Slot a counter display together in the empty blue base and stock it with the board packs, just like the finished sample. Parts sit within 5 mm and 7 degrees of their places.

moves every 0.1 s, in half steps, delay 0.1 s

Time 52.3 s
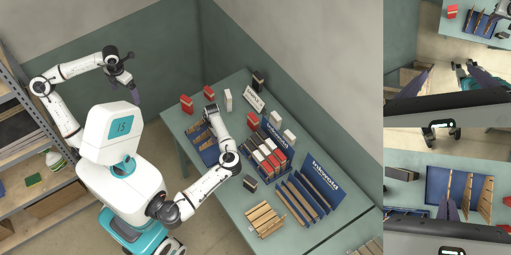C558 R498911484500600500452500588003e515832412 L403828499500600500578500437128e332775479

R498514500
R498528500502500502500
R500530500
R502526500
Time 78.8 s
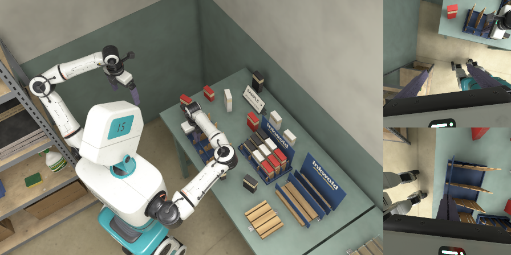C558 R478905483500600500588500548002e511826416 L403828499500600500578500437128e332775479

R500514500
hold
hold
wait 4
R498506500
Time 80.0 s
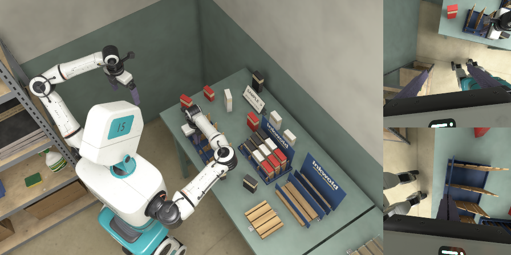C558 R477911483500600500588500548002e510829417 L403828499500600500578500437128e332775479

R500518500e496500504
R502518502e498504502
R504516502e498510504
R504518500e498512504
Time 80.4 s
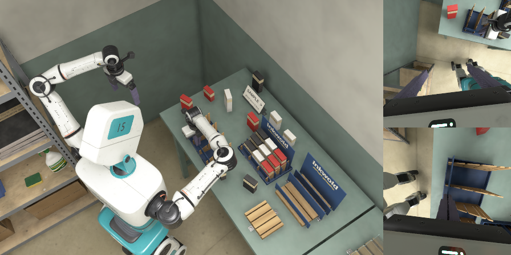C558 R478914483500600500588500548002e510830417 L403828499500600500578500437128e332774479

R502518502e498508502
R500518500
R500518500
R500516500
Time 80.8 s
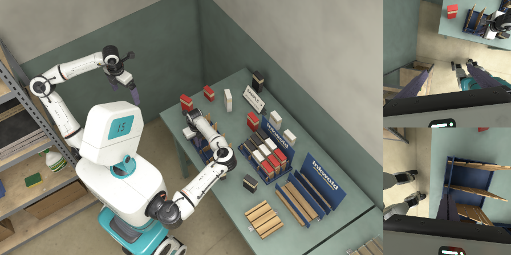C558 R478918483500600500588500548002e510832418 L403828499500600500578500437128e332775479

R500514500
R500508500
hold
hold
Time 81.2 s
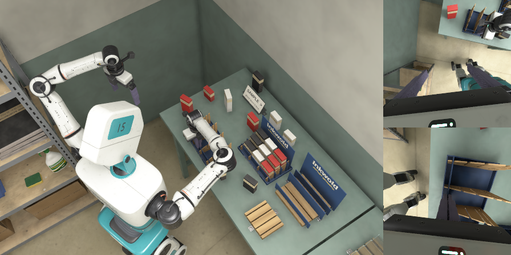C558 R478920483500600500587500548002e509833418 L403828499500600500578500437128e332775479

R500502500500500500512
hold
hold
hold
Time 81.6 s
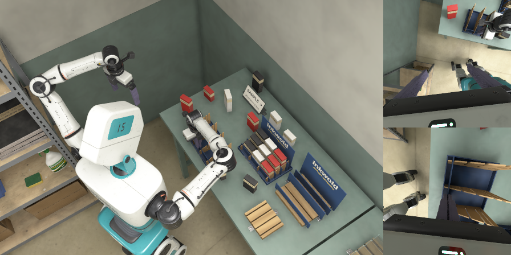C558 R478920483500600500587500548014e509833418 L403828499500600500578500437128e332775479

hold
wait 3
R500484500
R500466500
R502448500
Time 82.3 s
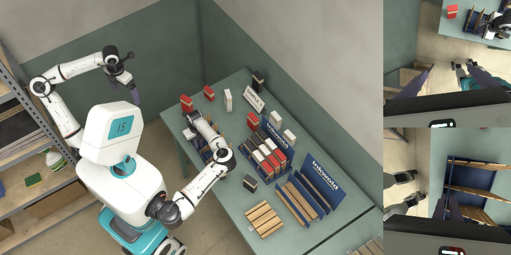C558 R478918483500600500587500548014e510832418 L403828499500600500578500437128e332775479

R506442494
R525440481
R544446464
R564456449
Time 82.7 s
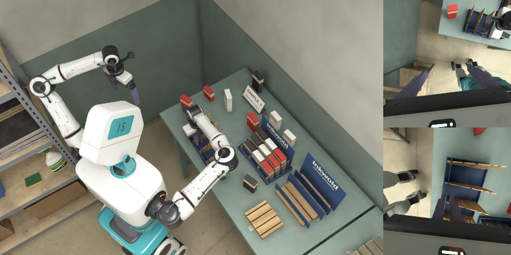C558 R482906481500600500588500548014e515825412 L403828499500600500578500437128e332775479

R575466440498498502504
R579476436
R581482436
R581488436
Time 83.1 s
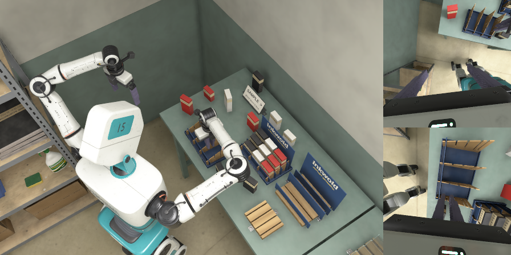C558 R498899468499600500587501549014e525822395 L403828499500600500578500437128e332775479

R583490434e530492420
R583492434500498498500e524492423
R581496434
R583498434
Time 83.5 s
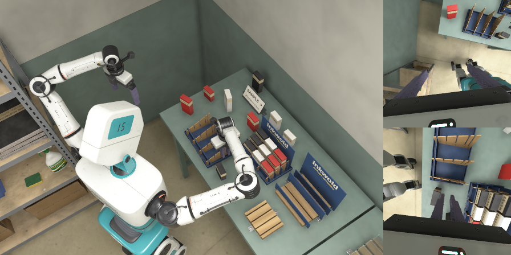C558 R516897454500600501587500550018e531822378 L403828499500600500578500437128e332775479

R583498434498500500500
R583500436
R583502434
R583504434
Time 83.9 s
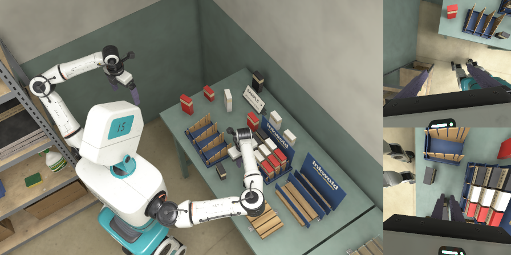C558 R534897439499600500587500550018e533824363 L403828499500600500578500437128e332775479

R583504434e497502446
R583504436500498498500
R581504436
R581506434
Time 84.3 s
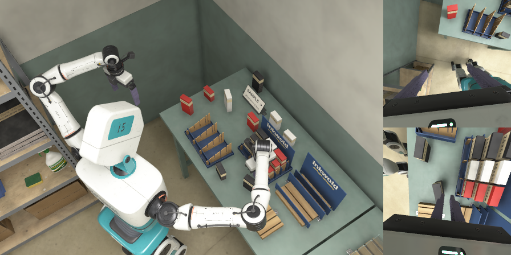C558 R553898425500600501586500551018e533825352 L403828499500600500578500437128e332775478

R583508434498500500500
R583510434
R583512434
R581514436500498498500
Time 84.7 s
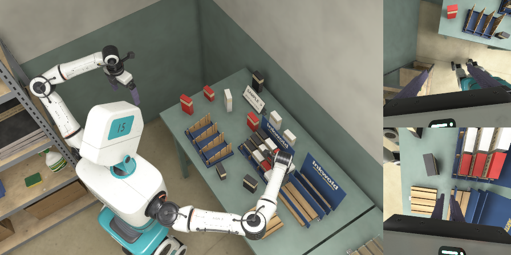C558 R571900411499600500586501551018e532828347 L403828499500600500578500437128e332775478

R575516440e500502498
R556518455
R535516474
R516512489
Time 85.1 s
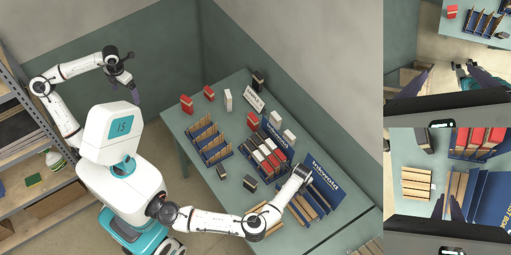C558 R585903400499600500586501552018e532829347 L403828499500600500578500437128e332775479

hold
hold
R500500500
R500502500
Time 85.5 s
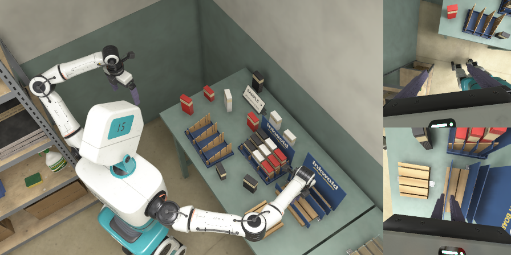C558 R586904399500600500586500552018e532829347 L403828499500600500578500437128e332775479

R500518500
R500536498
R502552498
R502558500
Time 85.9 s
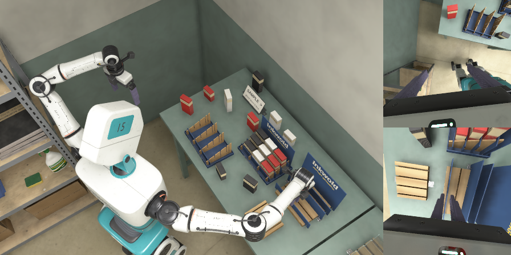C558 R586911399500600500586500552018e532831348 L403828499500600500578500437128e332775479

R500550500
R498534500
R500516500
hold
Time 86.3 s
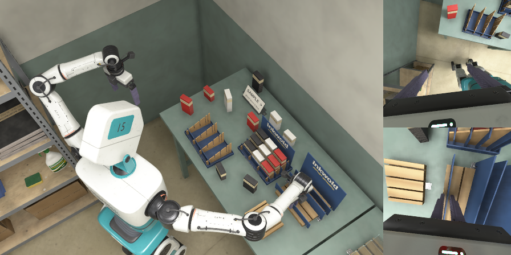C558 R586919399500600500586500552018e533834349 L403828499500600500578500437128e332775479

hold
R500500500500500500482
hold
hold
hold
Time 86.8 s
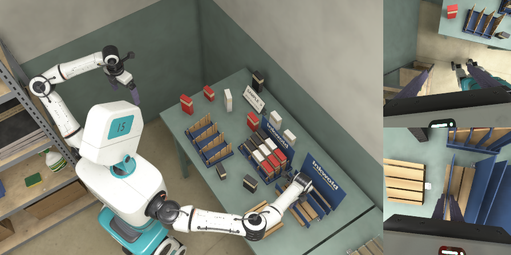C558 R586919399500600500586500552003e533834349 L403828499500600500578500437128e332775479

hold
hold
R500484500
R500464500
R498444502
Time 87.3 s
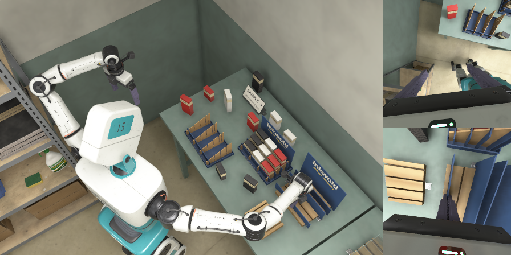C558 R586917399500600500586500552002e533833348 L403828499500600500578500437128e332775479

R494432504
R479428519
R464430534
R446442549e496474498
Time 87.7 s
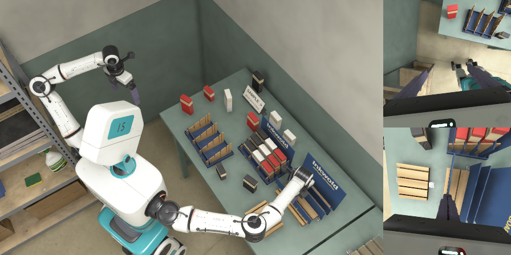C558 R583902402500600500586500552002e532828346 L403828499500600500578500437128e332775479

R433454559
R427466566500502500500
R425474568
R423482570
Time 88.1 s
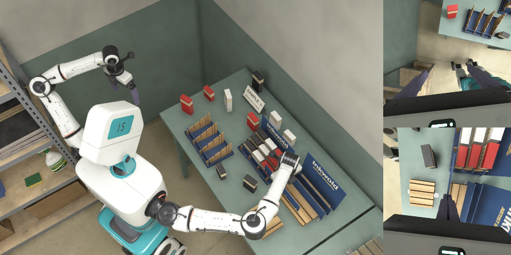C558 R569893414501600500586499551002e532825349 L403828499500600500578500437128e332775479

R421488570
R421492570500500502500
R421494570e502486548
R421496570e501484554
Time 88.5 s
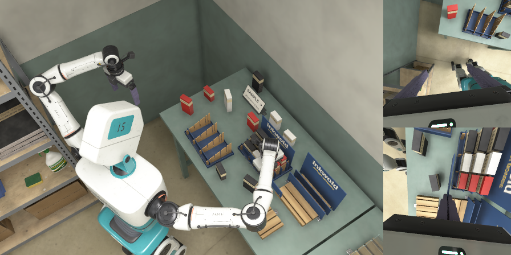C558 R552890429501600500586500551002e533822358 L403828499500600500578500437128e332775479

R423498570e499486556
R423500570500502500500
R421502570
R421504570
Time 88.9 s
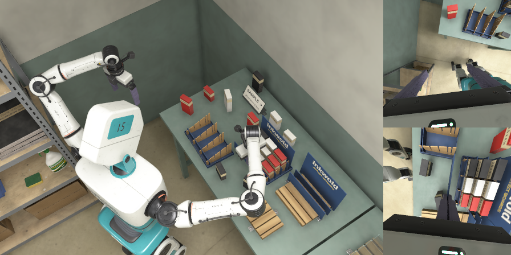C558 R534890445501600499587500550002e532820372 L403828499500600500578500437128e332775479

R421506570502500502500
R423506570
R423506572e476492575
R423508572
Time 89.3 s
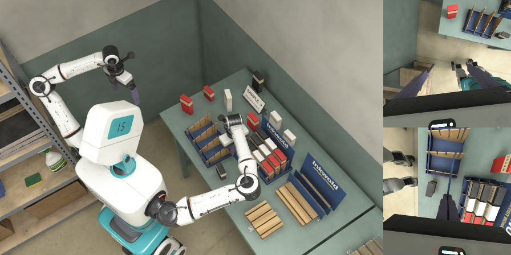C558 R517891460500600500587500550002e528819388 L403828499500600500578500437128e332775479

R423508570502502500500
R421510568
R423510570
R425514570
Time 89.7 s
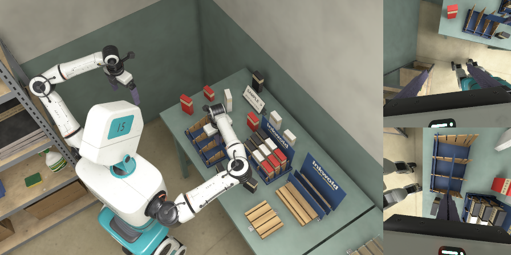C558 R500893475500600500587500549002e519820405 L403828499500600500578500437128e332775479

R429516563
R446518547
R467518530
R487512513500502500500
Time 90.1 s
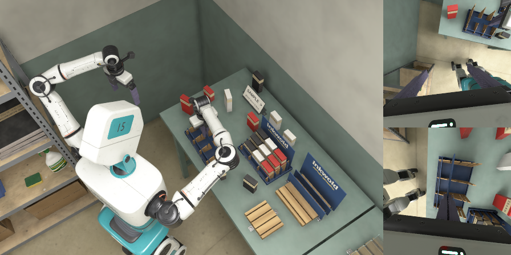C558 R486897487500600500587500549002e510823416 L403828499500600500578500437128e332775479

hold
hold
hold
hold
hold
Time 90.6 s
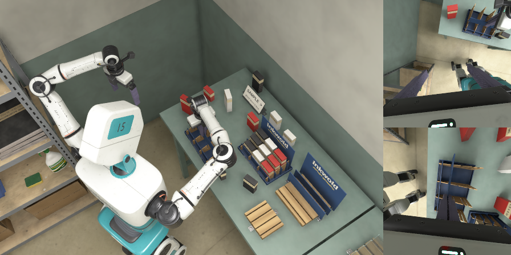C558 R485898488500600500588500548002e510823417 L403828499500600500578500437128e332775479

hold
R500514500
R502530500502500500500
R502544502
R502548500
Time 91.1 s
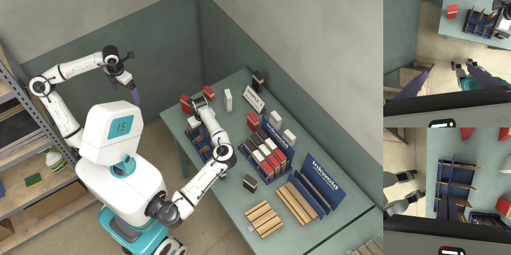C558 R486903488500600500588500548002e510826417 L403828499500600500578500437128e332775479

R498542500
R498530500
R500522502
R500520500
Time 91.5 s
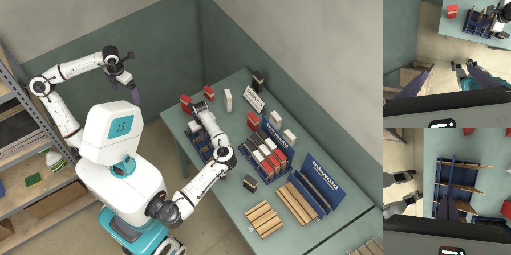C558 R486911488500600501588500548002e510829418 L403828499500600500578500437128e332775479

R500518500
R500518500
R500518500
R500518500
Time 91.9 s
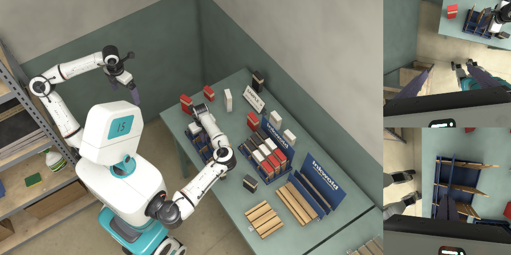C558 R486915488500600501588500548002e509832418 L403828499500600500578500437128e332775479

R502518500
R502520500
R500518500
R500516500
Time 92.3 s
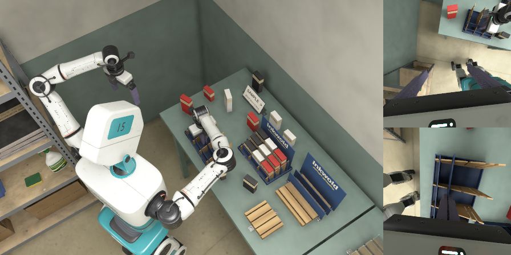C558 R486919488500600500588500548002e509834418 L403828499500600500578500437128e332775479

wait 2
R500502500
hold
R500502500500500502512
hold
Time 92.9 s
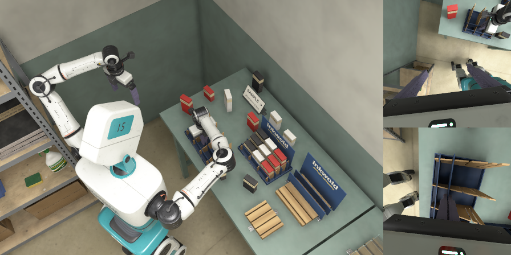C558 R486920488500600500588500548002e509835418 L403828499500600500578500437128e332775479

hold
hold
hold
hold
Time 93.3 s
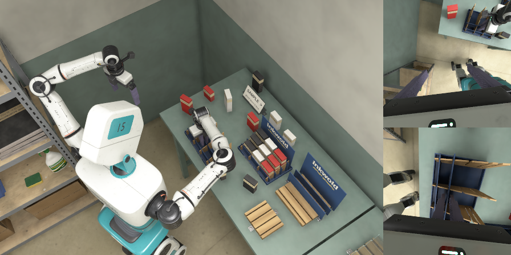C558 R486920488499600500588500548014e509835418 L403828499500600500578500437128e332775479

hold
R500484500
R500466500
R500446500
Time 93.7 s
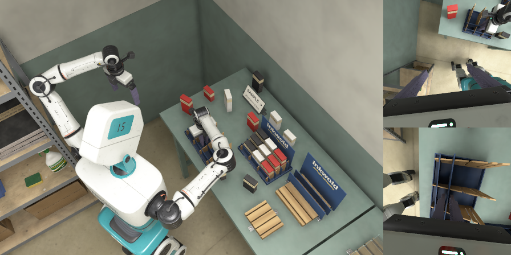C558 R486918488500600501588500548014e510833418 L403828499500600500578500437128e332775479

R500436498e504458494
R510440492504498500500
R523452481506496502500
R546460464510492508500
